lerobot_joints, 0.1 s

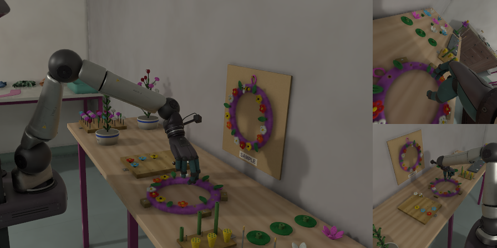R joints 53 27 36 93 -58 64 96, 480 -311 85, 0 0 -100, -2 -100 0, 38, tips 15 20 125, 24 73 126, 6 74 126, -10 40 66, -21 39 59. Torso joints 467. Base. Camera -92 -1206 557, 51 82 -26, 85 -52 3
{"j1.pos": 52.8, "j2.pos": 26.5, "j3.pos": 35.7, "j4.pos": 93.0, "j5.pos": -57.7, "j6.pos": 63.6, "j7.pos": 96.1, "grip.pos": 40, "thumb_x.pos": 15.4, "thumb_y.pos": 20.1, "thumb_z.pos": 124.8, "index_x.pos": 23.6, "index_y.pos": 73.1, "index_z.pos": 125.6, "middle_x.pos": 6.1, "middle_y.pos": 73.6, "middle_z.pos": 125.5, "ring_x.pos": -10.2, "ring_y.pos": 39.8, "ring_z.pos": 66.1, "little_x.pos": -21.3, "little_y.pos": 39.0, "little_z.pos": 59.4, "t1.pos": 466.8, "forward.pos": 0.0, "left.pos": 0.0, "turn_left.pos": 0.0}

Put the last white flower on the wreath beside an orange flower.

{"j1.pos": 44.1, "j2.pos": 29.0, "j3.pos": 37.6, "j4.pos": 90.5, "j5.pos": -58.6, "j6.pos": 69.9, "j7.pos": 102.0, "grip.pos": 40, "thumb_x.pos": 15.7, "thumb_y.pos": 21.0, "thumb_z.pos": 124.8, "index_x.pos": 23.6, "index_y.pos": 72.7, "index_z.pos": 125.6, "middle_x.pos": 6.0, "middle_y.pos": 73.2, "middle_z.pos": 125.5, "ring_x.pos": -10.3, "ring_y.pos": 40.5, "ring_z.pos": 65.3, "little_x.pos": -21.0, "little_y.pos": 38.9, "little_z.pos": 59.4, "t1.pos": 466.9, "forward.pos": -0.2, "left.pos": 0.1, "turn_left.pos": 0.0}
